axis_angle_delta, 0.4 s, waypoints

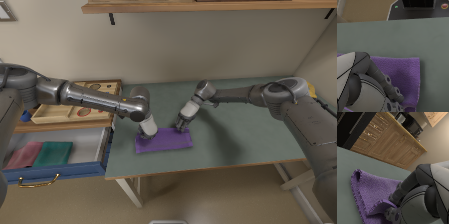R 584 -75 812, -15 26 -95, -73 62 28, 0, tips 19 50 132, 23 62 136, 6 60 135, -11 55 131. L 542 127 818, 34 37 -87, 59 63 50, 1, tips 16 -37 136, 25 -53 135, 6 -55 136, -12 -54 133. Base. Head 0 46. Camera 138 0 1402, 69 0 -72, 0 -100 0

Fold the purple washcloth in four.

right position: 0.0 -0.2 0.0; rotation: -0.94 0.19 -0.29 0.2; thumb: 0.3 2.9 -1.7; index: -0.2 -2.4 -1.1; middle: 0.1 -1.1 -0.5; ring: 0.0 0.0 0.0
left position: -0.1 0.2 -0.9; rotation: -0.69 0.70 0.16 5.8; gripper: 0.0; thumb: 0.2 -2.0 -0.6; index: -0.2 0.7 -0.3; middle: 0.0 0.4 -0.3; ring: 0.0 0.4 -0.2
